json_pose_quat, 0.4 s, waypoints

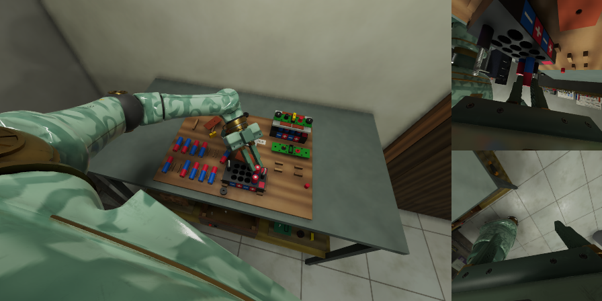R 356 -434 145, 0 0 -100, 0 -100 0, 110. L 423 122 98, -38 -74 -55, 89 -46 1, 17. Base. Head 32 55. Camera 119 39 607, 49 31 -82, 54 -84 0
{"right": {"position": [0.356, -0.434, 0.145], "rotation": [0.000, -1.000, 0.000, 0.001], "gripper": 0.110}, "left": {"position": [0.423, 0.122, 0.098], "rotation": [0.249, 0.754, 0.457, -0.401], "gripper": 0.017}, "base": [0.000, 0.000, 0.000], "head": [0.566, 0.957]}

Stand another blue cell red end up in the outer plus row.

{"left": {"position": [0.423, 0.122, 0.087], "gripper": 0.000}}
